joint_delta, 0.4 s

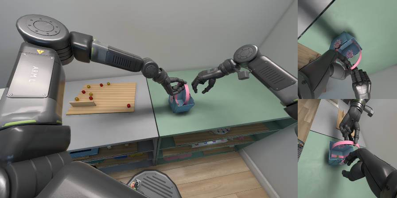R joints 89 23 -72 61 109 -80 -55, 570 -72 140, 0 0 -100, -2 100 0, 22, tips 15 28 125, 24 65 125, 6 65 125, -10 40 66, -21 39 60. L joints 122 35 -129 105 121 -17 172, 543 20 177, 52 -85 -9, 11 -3 99, 0, tips 15 -36 124, 23 -49 124, 6 -51 124, -10 -42 57, -21 -42 51. Torso joints 278. Base. Head 22 44. Camera 96 31 508, 63 27 -73, 37 -93 -2

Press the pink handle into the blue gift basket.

R500501500501500500501499t500500500i500500500m500500500r500500500l499500500 L502499501500501499501500t501493498i499503499m500502499r500500499l500500499 B500500500
